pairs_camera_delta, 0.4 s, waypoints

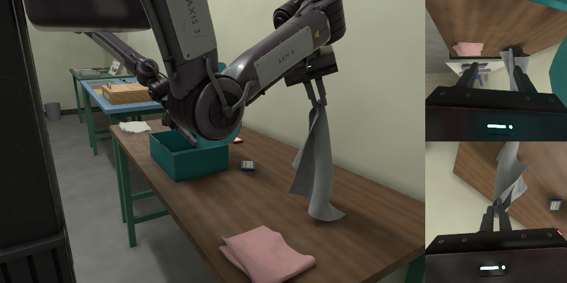R 255 -96 690, 43 74 51, -88 22 42, 10. L -30 -16 870, 65 71 -27, 69 -40 60, 68. Base. Camera 446, 0 -94 -33

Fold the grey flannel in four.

R: position x=+1 y=+0 z=-1 rotation rx=-0.2 ry=+0.1 rz=-0.5 grip=-4 | L: position x=+1 y=+0 z=-1 rotation rx=-0.1 ry=+0.2 rz=-0.2 | base forward=+0 left=+0 turn_left=+0.0
